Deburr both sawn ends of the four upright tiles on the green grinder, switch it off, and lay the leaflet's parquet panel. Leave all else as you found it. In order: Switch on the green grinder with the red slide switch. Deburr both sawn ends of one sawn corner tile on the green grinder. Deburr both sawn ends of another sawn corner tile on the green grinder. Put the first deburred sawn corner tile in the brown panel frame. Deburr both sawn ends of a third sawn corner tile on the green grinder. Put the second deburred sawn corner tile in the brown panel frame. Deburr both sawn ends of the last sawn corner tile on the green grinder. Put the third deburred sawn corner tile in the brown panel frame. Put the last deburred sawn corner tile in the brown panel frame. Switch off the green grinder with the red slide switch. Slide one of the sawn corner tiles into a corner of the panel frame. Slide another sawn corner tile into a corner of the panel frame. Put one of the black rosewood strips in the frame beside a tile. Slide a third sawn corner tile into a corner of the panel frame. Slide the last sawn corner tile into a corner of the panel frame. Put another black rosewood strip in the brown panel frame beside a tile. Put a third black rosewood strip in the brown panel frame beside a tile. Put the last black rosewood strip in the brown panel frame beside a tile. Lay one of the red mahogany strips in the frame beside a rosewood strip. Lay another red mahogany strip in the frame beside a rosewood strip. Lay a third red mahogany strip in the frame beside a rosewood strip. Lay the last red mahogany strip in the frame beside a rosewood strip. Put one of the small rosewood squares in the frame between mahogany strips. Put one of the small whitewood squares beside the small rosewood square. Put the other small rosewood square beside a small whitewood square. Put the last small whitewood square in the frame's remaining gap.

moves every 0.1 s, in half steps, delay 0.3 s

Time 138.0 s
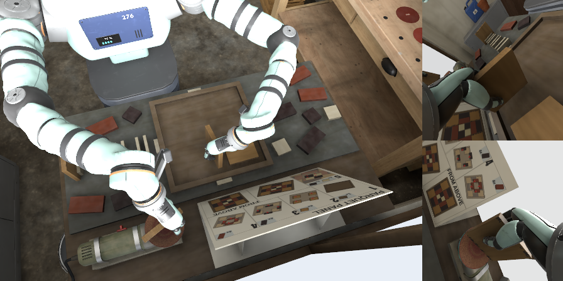C565 R481664276487599504566512426009t513529604i520550605m505550606e407626328 L509693328499600501595501530009t514475604i521453606m506454605e556649401

R500504503505500506500 Lt503483494i497512495
R498502504
R496500504500500500500
hold
hold
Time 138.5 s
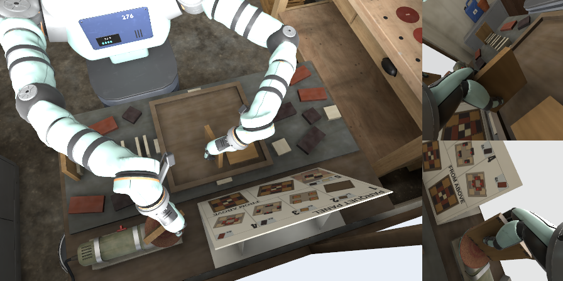C565 R482666276483598509566518427009t513529604i520550605m505550606e413627331 L509693328499600501595501530009t514475604i521453606m506454605e556649401

R496498504
R496500504
R496500504
R493500504 Lt502482495m499505498
R493502504
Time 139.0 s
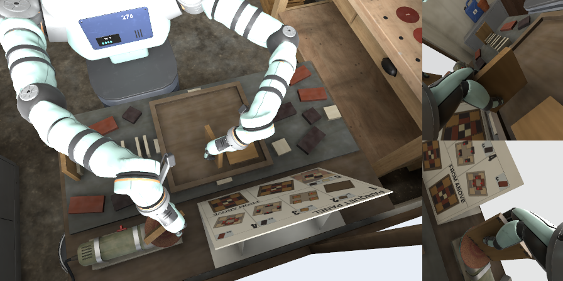C565 R482666276483598509566518427009t513529604i520550605m505550606e413627331 L509693328499600501595501530009t514475604i521453606m506454605e556649401

R494502505
R496502504
R494504503
Ri500495498m499488494
hold
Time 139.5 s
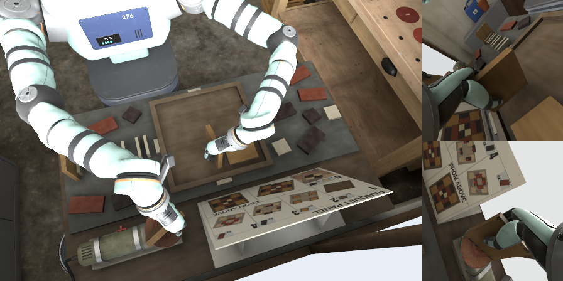C565 R481667276483598509566518427009t512529604i520550605m505550606e412628330 L509693328499600501595501530009t513475605i521453606m505454606e556649401

Rt507516494i500496499
R497500503
Rt509516495
hold
hold
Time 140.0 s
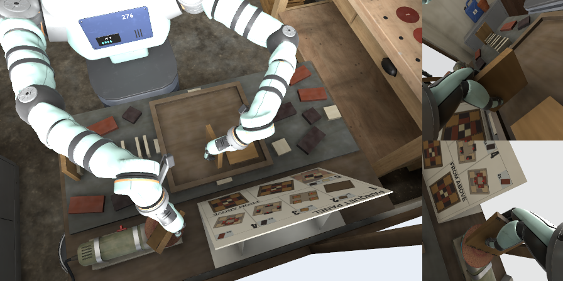C565 R481668276482598509566518427009t508529604i520548604m505552607e412628330 L509693328499600501595501530009t513475605i521453606m505454606e556649400

R497498503
R497494503497500497500t509517494
R496490504491500490500
R491488508481500482500
R487486509475500474500i498493498 L496494501499500499500
